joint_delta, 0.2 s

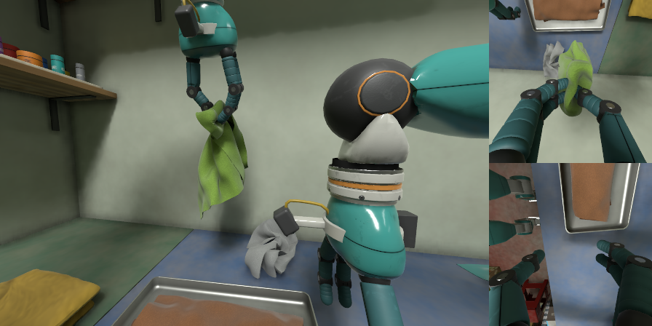R joints 82 42 -72 110 83 -89 82, 383 -60 912, 0 0 -100, 100 4 0, 79, tips 0 -49 146, 12 48 147, -12 47 147. L joints 130 60 -100 99 107 -74 -28, 503 129 1167, 35 -1 -94, 1 100 -1, 0, tips 0 9 147, 12 -9 148, -12 -8 147. Torso joints 487. Base. Head 11 6. Camera 198 19 1108, 98 20 -10, 20 -98 0

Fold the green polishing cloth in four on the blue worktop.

R501498500499500500500501t500499500i500500500m500500500 L499502500501499501499499t500476487i500520490m500518491 B475472500
